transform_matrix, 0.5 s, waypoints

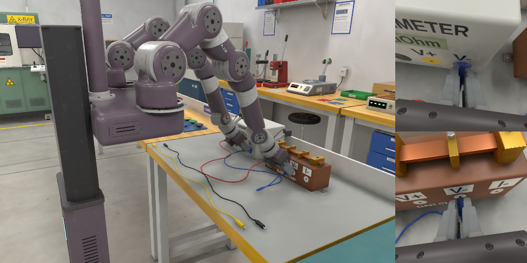R 574 -146 53, 66 -9 -74, -2 -100 9, 11. L 580 127 54, 68 7 -73, -2 -99 -11, 12. Base. Camera -216 -887 526, 45 84 -30, 88 -47 0
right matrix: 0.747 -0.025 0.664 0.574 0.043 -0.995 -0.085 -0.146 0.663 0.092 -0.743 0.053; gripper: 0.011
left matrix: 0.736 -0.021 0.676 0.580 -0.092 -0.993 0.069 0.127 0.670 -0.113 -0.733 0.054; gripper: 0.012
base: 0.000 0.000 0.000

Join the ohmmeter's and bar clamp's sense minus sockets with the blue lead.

right matrix: 0.726 -0.026 0.687 0.589 0.043 -0.996 -0.084 -0.145 0.686 0.091 -0.722 0.055; gripper: 0.000
left matrix: 0.714 -0.017 0.700 0.594 -0.089 -0.994 0.067 0.126 0.694 -0.110 -0.711 0.055; gripper: 0.000
